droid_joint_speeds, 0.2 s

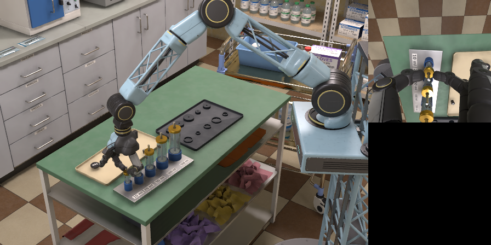R joints 11 53 29 90 -33 46 68, 794 106 102, 0 0 -100, 80 -60 0, 17, tips 0 -23 158, 30 106 171, 0 17 160, -30 96 176. Torso joints 626. Camera 464 1643 1300, 6 -84 -53, -100 -7 0

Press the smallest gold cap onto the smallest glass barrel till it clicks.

[-0.04, 0.13, -0.04, -0.06, -0.06, -0.06, 0.03, 0.98, 0.000, 0.000, 0.000, 0.000, 0.000, 0.000, 0.000, 0.000, 0.000, 0.000, 0.000, 0.000, 0.004]
